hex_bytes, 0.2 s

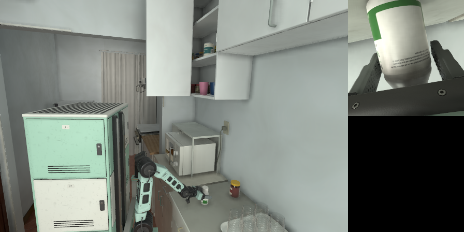R 265 794 1196, 83 38 40, -43 0 90, 69. Camera 860, 0 17 99, 100 -2 0

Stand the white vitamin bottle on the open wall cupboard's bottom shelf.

80080080080080080086D
